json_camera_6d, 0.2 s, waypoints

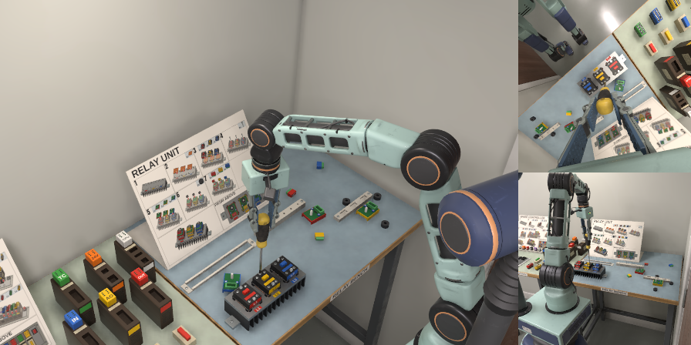R 9 117 1567, -3 74 67, -93 22 -28, 31. Base. Camera 1382, 4 -76 -65
{"arm": {"position": [0.009, 0.117, 1.567], "rotation": [0.355, 0.634, -0.687, -0.934, 0.216, -0.283], "gripper": 0.031}, "base": [0.000, 0.000, 0.000]}

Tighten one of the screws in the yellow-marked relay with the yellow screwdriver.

{"arm": {"position": [0.011, 0.119, 1.569], "rotation": [0.075, 0.667, -0.741, -0.997, 0.031, -0.073], "gripper": 0.022}, "base": [0.000, 0.000, 0.000]}
